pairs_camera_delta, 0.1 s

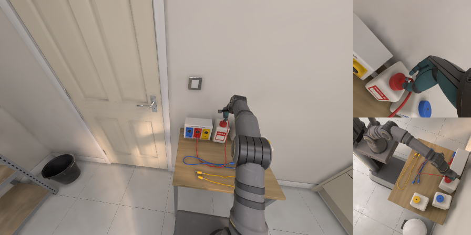R 319 6 778, 9 79 61, 13 -62 78, 14, tips 13 21 104, 13 58 105, 6 36 63. Base. Camera 699, 0 -78 -62

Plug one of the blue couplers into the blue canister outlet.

position x=-1 y=-12 z=-10 grip=+1 thumb thumb_x=+0 thumb_y=+0 thumb_z=+0 index index_x=+0 index_y=-1 index_z=+0 middle middle_x=+0 middle_y=+0 middle_z=+0 | base forward=+0 left=+0 turn_left=+0.0
